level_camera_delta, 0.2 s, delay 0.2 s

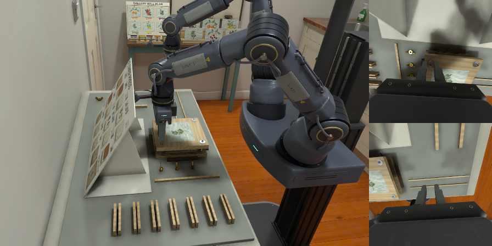R -25 497 1119, 0 100 1, -18 0 98, 20. L -40 552 798, 0 100 0, -18 0 98, 18. Base. Camera 656, 4 53 85, 100 -7 0

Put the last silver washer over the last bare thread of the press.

R500500500 L500510500500500500482 B500500500
